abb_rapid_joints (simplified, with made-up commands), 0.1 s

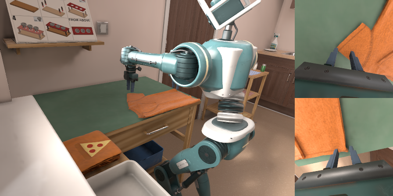R joints 93 45 -113 97 90 -69 -37, 475 -229 37, 0 0 -100, 100 -3 0, 34. L joints 88 14 -106 57 97 -76 -51, 584 112 44, 0 1 -100, -100 4 0, 38. Torso joints 349. Base. Camera -424 836 516, 69 -61 -39, -64 -77 7
T_ROB_R: MoveAbsJ [93.5,45.0,-112.9,96.6,90.2,-69.3,-37.1], v10, fine, tool0;
T_ROB_R: g_MoveTo 33.6;
T_ROB_L: MoveAbsJ [87.8,14.5,-105.9,56.8,97.1,-75.5,-50.8], v10, fine, tool0;
T_ROB_L: g_MoveTo 37.8;
Set_torso [348.8];
Set_base [0.0,0.0,0.0];

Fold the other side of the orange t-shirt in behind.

T_ROB_R: MoveAbsJ [92.1,44.7,-113.1,96.0,89.3,-68.1,-37.0], v80, fine, tool0;
T_ROB_L: MoveAbsJ [86.0,13.8,-106.0,55.1,96.3,-74.3,-51.5], v150, fine, tool0;
